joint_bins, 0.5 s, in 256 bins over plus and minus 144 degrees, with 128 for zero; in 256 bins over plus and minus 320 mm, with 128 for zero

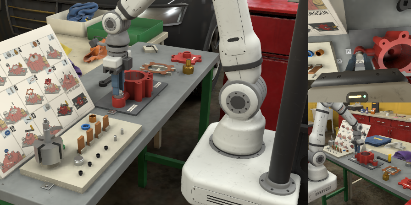R joints 1 10 124 0 46 -3, 460 -8 48, 0 1 -100, 3 -100 -1, 23. Torso joints 441. Camera -95 989 558, 35 -83 -44, -92 -40 1

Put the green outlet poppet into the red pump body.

128 128 128 128 128 128 88 128
